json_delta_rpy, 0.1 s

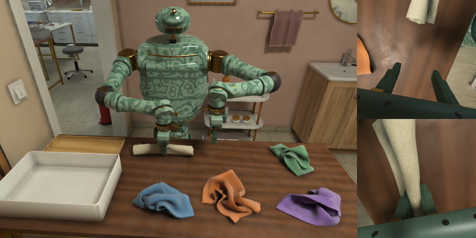R 476 -9 25, -1 0 -100, 100 -1 -1, 17. L 460 205 100, 0 0 -100, -100 1 0, 60. Base. Camera 1302 100 686, -86 -5 -51, -6 100 0

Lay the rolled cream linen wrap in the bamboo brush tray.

{"right": {"position": {"x": 0.1, "y": -0.8, "z": 7.9}, "grip": 0.14}}
